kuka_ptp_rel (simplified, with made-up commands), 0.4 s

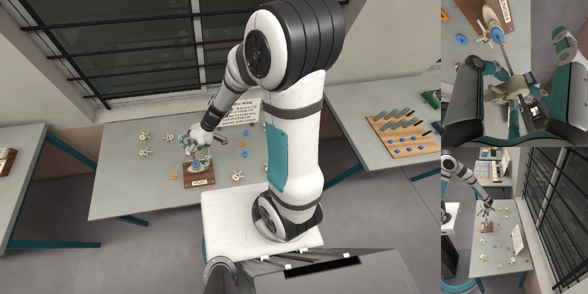R joints -16 22 131 55 43 -139, 385 244 279, -18 53 -83, -27 78 56, 43, tips 0 -28 131, 93 -30 143, 18 24 135, -18 23 134, -92 -30 144. Torso joints 773. Base. Camera 5 178 981, 47 -8 -88, -16 -99 0

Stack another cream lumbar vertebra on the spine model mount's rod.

PTP_REL {A1 0.07, A2 13.43, A3 -2.91, A4 11.04, A5 -4.95, A6 -14.47}
GRIP(27.3)
SET_middle({middle_x -1.2, middle_y -0.5, middle_z -0.3})
SET_ring({ring_x 1.1, ring_y 0.5, ring_z -0.3})
